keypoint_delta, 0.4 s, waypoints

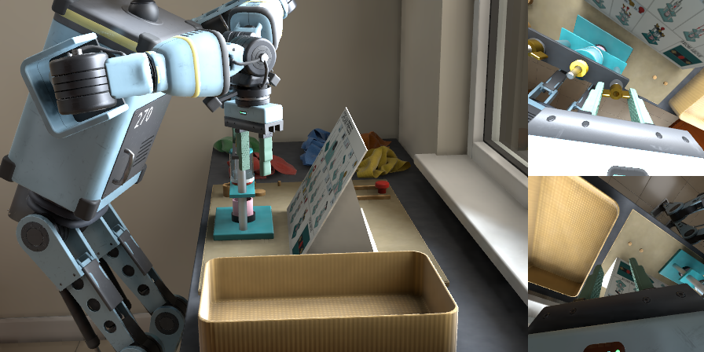R -29 391 1406, 0 100 0, -70 0 72, 47. L -65 411 1699, -3 100 0, 28 0 -96, 43. Base. Camera 654, -1 28 96, 100 3 0

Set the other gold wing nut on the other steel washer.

R500500500 L500505500497499510503500491 B500500500
